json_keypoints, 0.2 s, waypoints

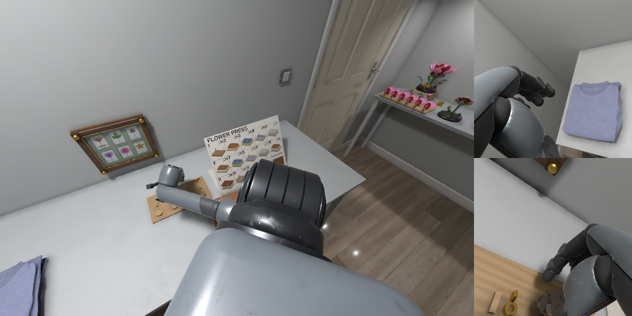R 533 -471 65, -1 -1 -100, 58 -81 1, 6, tips 17 30 124, 25 62 125, 6 43 75, -13 40 67. L 497 162 577, 0 0 -100, -100 0 0, 96, tips 17 13 122, 29 -106 123, 6 -107 125, -18 -107 121. Base. Head -70 45. Camera 78 -77 771, 25 -67 -70, -94 -35 0
{"right": {"points": [533.5, -469.8, 185.0, 525.0, -460.8, 64.9, 540.2, -481.9, 65.1], "thumb": [16.7, 30.1, 124.0], "index": [24.8, 61.6, 124.8], "middle": [5.6, 43.5, 75.1], "ring": [-13.1, 40.2, 66.8]}, "left": {"points": [497.0, 161.7, 697.5, 438.9, 161.7, 577.5, 554.9, 161.7, 577.5], "thumb": [16.9, 12.7, 122.0], "index": [29.1, -106.0, 123.5], "middle": [5.6, -106.9, 124.6], "ring": [-18.0, -107.0, 121.0]}, "base": [0.0, 0.0, 0.000], "head": [-1.216, 0.778]}

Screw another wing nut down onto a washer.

{"right": {"points": [536.0, -467.2, 186.5, 525.8, -459.0, 66.4, 544.2, -477.6, 66.5], "thumb": [17.4, 30.2, 123.4], "index": [25.1, 62.2, 124.9], "middle": [5.6, 43.5, 75.2], "ring": [-13.1, 40.2, 66.4]}, "left": {"points": [497.0, 161.7, 697.5, 439.0, 161.6, 577.5, 555.0, 161.6, 577.5]}, "head": [-1.215, 0.777]}
